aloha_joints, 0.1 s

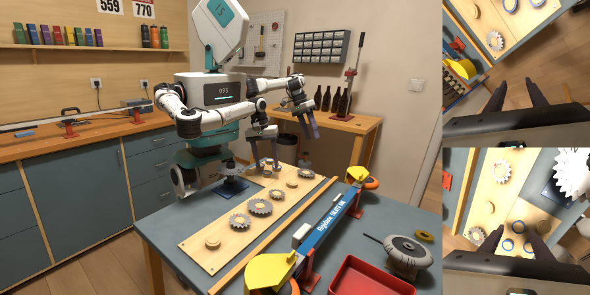R joints 80 11 -84 106 -109 88 -27, 396 55 55, 17 15 -97, -84 -50 -22, 69. L joints 116 80 -109 138 -107 83 -47, 410 332 132, 43 11 -89, -88 28 -39, 52. Torso joints 361. Base. Camera 1025 -619 481, -77 53 -36, 57 82 0
[2.029, 1.400, -1.905, 2.401, -1.871, 1.444, -0.822, 0.41, 1.398, 0.198, -1.471, 1.858, -1.899, 1.543, -0.474, 0.54, 0.361, 0.000, 0.000, 0.000]

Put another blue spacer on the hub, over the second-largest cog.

[2.030, 1.401, -1.905, 2.401, -1.871, 1.444, -0.822, 0.41, 1.402, 0.102, -1.483, 1.656, -1.776, 1.614, -0.573, 0.43, 0.361, 0.000, 0.000, 0.000]
